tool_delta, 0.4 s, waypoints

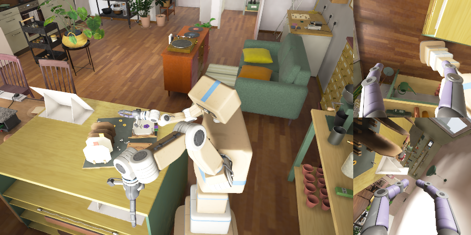R -388 988 1272, -98 5 20, -14 -87 -47, 14, tips 0 -15 146, 0 16 147. L -155 798 487, 0 100 0, 4 0 100, 126, tips 0 75 146, 0 -74 147. Base. Camera 1241, -1 63 78, 100 1 0

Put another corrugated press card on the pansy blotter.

R558517529490532450500i500500500 L500500500 B500500500
